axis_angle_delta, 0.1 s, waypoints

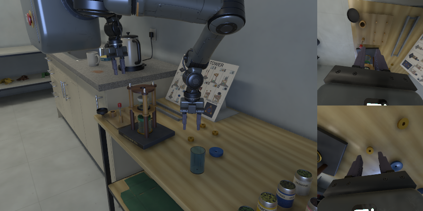R 423 -169 833, 0 0 -100, 76 -64 0, 46. L 293 236 1006, -1 -17 -98, 100 -9 0, 28. Base. Camera -192 -880 1312, 50 78 -38, 84 -55 -2

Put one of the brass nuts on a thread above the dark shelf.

right position: 0.0 0.1 -0.6; rotation: 0.40 -0.91 -0.15 0.3
left position: 0.1 -0.1 0.0; rotation: 0.86 -0.22 -0.45 0.6
base: 0.0 0.0 0.0
